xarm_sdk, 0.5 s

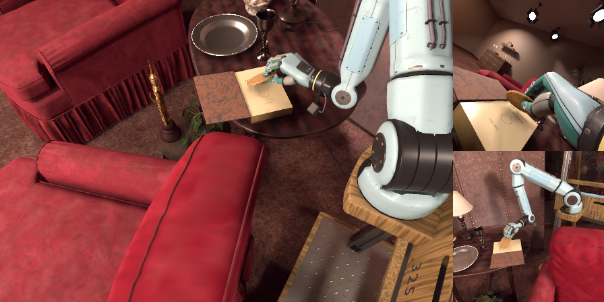R 658 -330 705, 76 -6 -65, 64 -6 76, 2, tips 15 39 124, 21 56 125, 5 55 125, -12 52 121, -28 54 109. Camera 341 369 1413, 33 -47 -82, -86 -51 -6
arm.set_servo_cartesian([657.5, -329.7, 704.9, 130.3, -0.2, 85.1])
arm.set_gripper_position(15)
arm.move_thumb(15.1, 38.8, 124.2)
arm.move_index(20.9, 56.3, 125.1)
arm.move_middle(4.7, 54.7, 124.5)
arm.move_ring(-12.4, 51.9, 120.8)
arm.move_little(-27.5, 53.7, 109.4)

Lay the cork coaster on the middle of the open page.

arm.set_servo_cartesian([648.4, -327.5, 674.9, 130.3, -0.2, 85.1])
arm.set_gripper_position(0)
arm.move_thumb(14.2, 48.9, 120.8)
arm.move_index(20.4, 48.8, 122.4)
arm.move_middle(4.8, 52.7, 123.5)
arm.move_ring(-12.2, 50.2, 120.0)
arm.move_little(-27.5, 54.2, 109.4)
